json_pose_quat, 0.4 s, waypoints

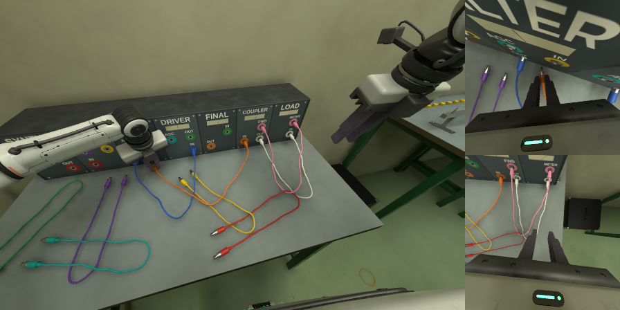R 428 -343 216, 29 0 -96, 0 -100 0, 30. L 576 235 17, 28 18 -95, 54 -84 0, 13. Base. Head -8 45. Camera 150 -11 470, 70 -9 -71, -13 -99 0
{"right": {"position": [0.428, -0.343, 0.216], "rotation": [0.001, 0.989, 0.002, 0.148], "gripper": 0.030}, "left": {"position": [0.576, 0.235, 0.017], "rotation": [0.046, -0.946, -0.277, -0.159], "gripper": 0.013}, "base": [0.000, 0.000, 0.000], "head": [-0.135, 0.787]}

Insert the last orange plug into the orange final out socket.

{"left": {"position": [0.569, 0.207, 0.094], "rotation": [0.039, -0.959, -0.232, -0.158], "gripper": 0.000}}
